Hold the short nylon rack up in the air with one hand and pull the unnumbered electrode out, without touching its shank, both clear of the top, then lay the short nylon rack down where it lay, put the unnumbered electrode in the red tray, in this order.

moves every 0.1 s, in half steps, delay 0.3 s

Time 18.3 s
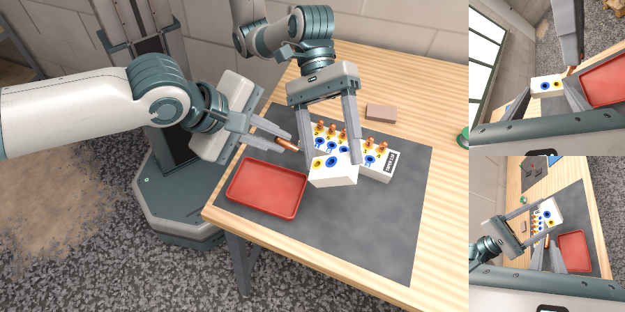C553 R514609340562574526451563439014e392546300 L537617330509554416427561532080e504626453

R487534501464470482500 L523538472503484547500
R486536502464470482500e483516505 L521540472504484545500
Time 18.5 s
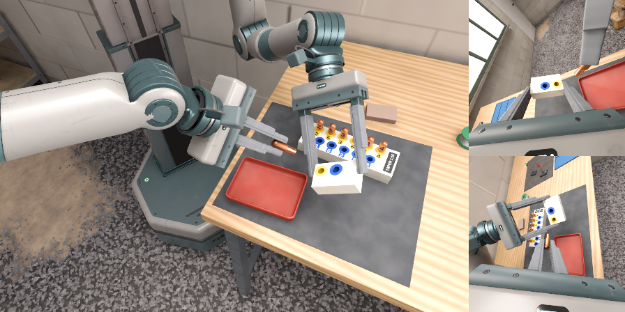C553 R513611340564573523459558430014e390547300 L539620327505556417419551530080e504625449

R486538502464470482500e483516505 L522540471504484545500
R486538502464470482500e483518505 L521544472503486544500
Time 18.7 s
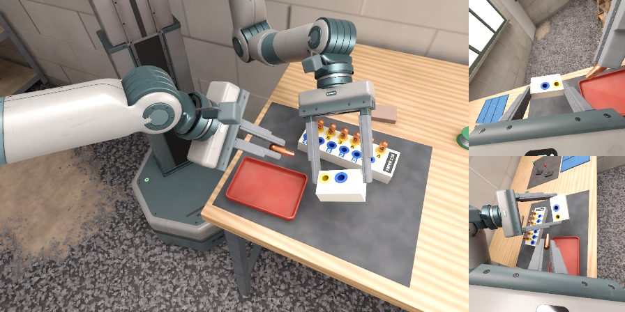C553 R512614340566572522468553421014e389549301 L541623325501557418412540527080e504624446

R486540502464470482500e483522508 L520562475503488541500
R486540502464470482500e483524508 L516580479502490534500
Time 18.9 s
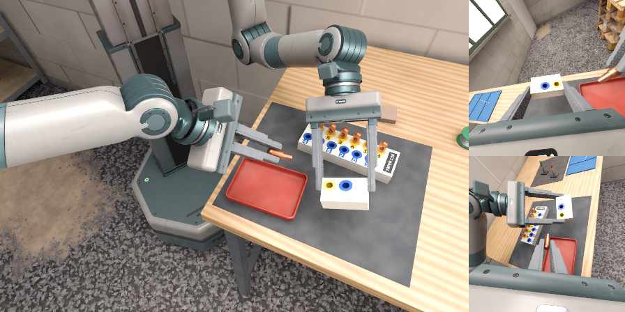C553 R511617340568571520477546414014e387550301 L543626323497558418407528523080e504624443

R486540502464472482500e481524509 L512590489502492523500
R486542502464472482500 L507586496
